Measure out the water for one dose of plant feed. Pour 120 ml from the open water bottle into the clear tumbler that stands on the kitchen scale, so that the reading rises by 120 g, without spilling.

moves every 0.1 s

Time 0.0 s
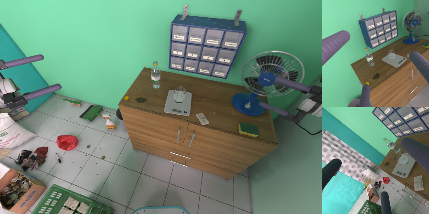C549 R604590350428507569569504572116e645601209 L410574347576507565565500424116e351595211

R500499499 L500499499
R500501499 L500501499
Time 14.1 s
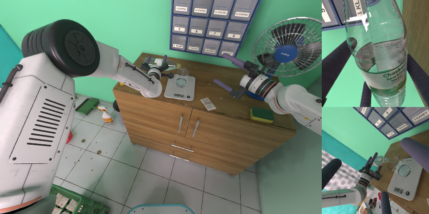C549 R565585378442503582582506558116e651579241 L496611434512502599507600498088e449537316

L499498499
L499497499
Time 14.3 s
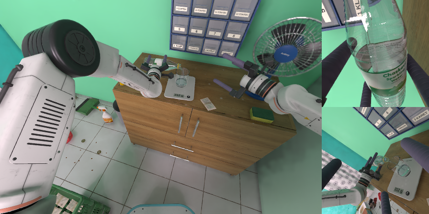C549 R565585378442503582582506558116e651579241 L496611434512501599507600498088e449537316

L499497499500500501500
hold
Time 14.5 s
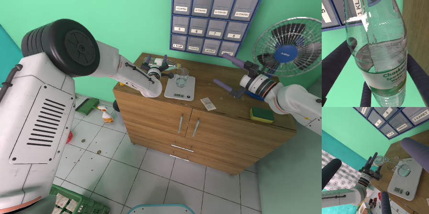C549 R565585378442503582582506558116e651579241 L496611434512502599506600498088e449537316

L500497499
hold
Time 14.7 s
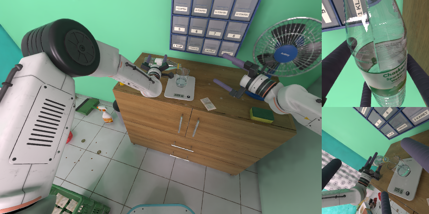C549 R565585378442503582582506558116e651579241 L496611434512502599506600498088e449537316

L499497499501500501500
L499497498
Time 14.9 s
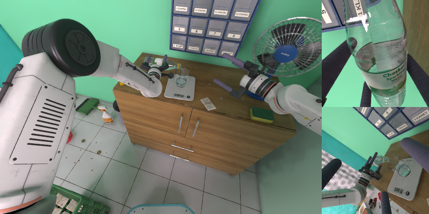C549 R565585378442503582582506558116e651579241 L496610434512501599505600498088e449537316

L499497498
hold
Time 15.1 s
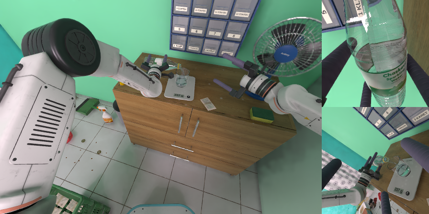C549 R565585378442503582582506558116e651579241 L496610434512501599505600498088e450537316

hold
hold
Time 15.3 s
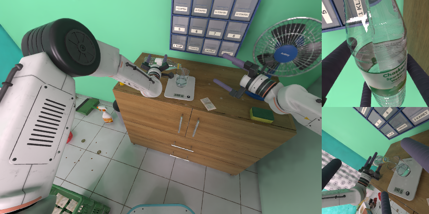C549 R565585378442503582582506558116e651579241 L496610434512501599505600498088e449537316

L499497499
L499496499500500501500
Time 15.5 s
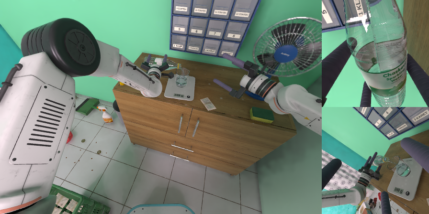C549 R565585378442503582582506558116e651579241 L496610434512501599505600498088e449537316

L499496499
L499497499501500501500
